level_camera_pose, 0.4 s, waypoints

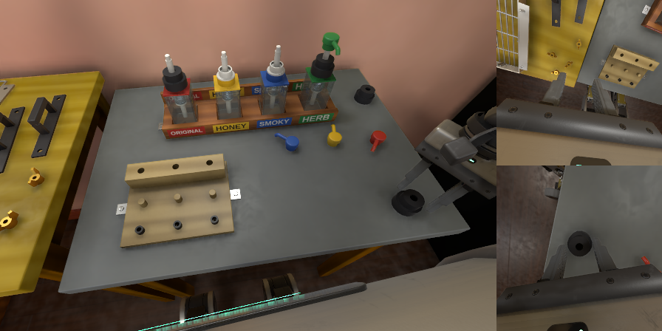R 304 362 183, -16 98 -13, -62 0 79, 44. L -356 138 173, 0 100 0, 98 0 22, 45. Base. Head -11 56. Camera 1210, 0 83 56, 100 0 0
R576591296484598487438500579044 L411535293500600500598500522045 B500500500 E500500

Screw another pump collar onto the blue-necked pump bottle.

R576594296
